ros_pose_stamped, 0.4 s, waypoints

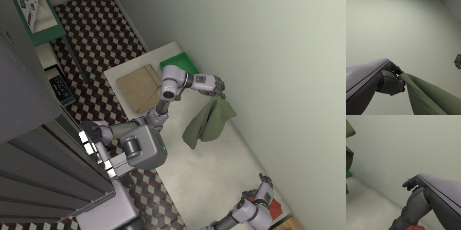R 591 -271 417, 8 38 -92, 97 18 16, 96, tips 15 -12 123, 26 105 124, 5 106 125, -16 106 122, -40 102 103. L 596 128 621, 51 -39 -77, -61 47 -64, 0, tips 20 -63 115, 23 -80 129, 5 -49 126, -13 -69 121, -33 -70 110. Base. Camera 130 -190 1641, 23 30 -93, 87 -49 6
right_pose: {position: {x: 0.5909, y: -0.2708, z: 0.4173}, orientation: {x: -0.616, y: -0.762, z: -0.178, w: 0.089}}
right_gripper: {position: 0.0960}
right_thumb: {thumb_x: 0.0150, thumb_y: -0.0121, thumb_z: 0.1231}
right_index: {index_x: 0.0259, index_y: 0.1054, index_z: 0.1244}
right_middle: {middle_x: 0.0050, middle_y: 0.1063, middle_z: 0.1253}
right_ring: {ring_x: -0.0161, ring_y: 0.1062, ring_z: 0.1217}
right_little: {little_x: -0.0397, little_y: 0.1020, little_z: 0.1032}
left_pose: {position: {x: 0.5963, y: 0.1282, z: 0.6213}, orientation: {x: -0.413, y: 0.845, z: -0.305, w: 0.150}}
left_gripper: {position: 0.0000}
left_thumb: {thumb_x: 0.0202, thumb_y: -0.0628, thumb_z: 0.1152}
left_index: {index_x: 0.0234, index_y: -0.0800, index_z: 0.1290}
left_middle: {middle_x: 0.0050, middle_y: -0.0493, middle_z: 0.1260}
left_ring: {ring_x: -0.0128, ring_y: -0.0695, ring_z: 0.1212}
left_little: {little_x: -0.0328, little_y: -0.0696, little_z: 0.1098}
base: {forward: 0.0000, left: 0.0000, turn_left: 0.000}

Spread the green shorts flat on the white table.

right_pose: {position: {x: 0.6031, y: -0.2524, z: 0.4799}, orientation: {x: -0.597, y: -0.752, z: -0.227, w: 0.162}}
left_pose: {position: {x: 0.5930, y: 0.1145, z: 0.6218}, orientation: {x: -0.338, y: 0.877, z: -0.319, w: 0.122}}
left_thumb: {thumb_x: 0.0211, thumb_y: -0.0815, thumb_z: 0.1003}
left_index: {index_x: 0.0232, index_y: -0.0723, index_z: 0.1285}
left_middle: {middle_x: 0.0050, middle_y: -0.0328, middle_z: 0.1165}
left_ring: {ring_x: -0.0127, ring_y: -0.0699, ring_z: 0.1219}
left_little: {little_x: -0.0324, little_y: -0.0697, little_z: 0.1097}
